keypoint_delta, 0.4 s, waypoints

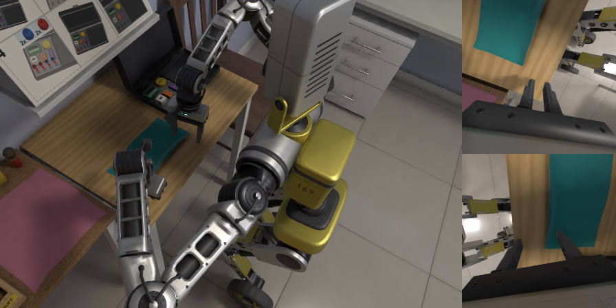R -52 885 649, -4 99 -12, -95 -1 30, 68. L -138 871 438, 6 98 17, 94 0 -35, 18. Base. Camera 939, 8 83 55, 100 -9 0

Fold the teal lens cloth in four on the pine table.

R457499478515502561509503480 L500486442492499511488499497 B500500500
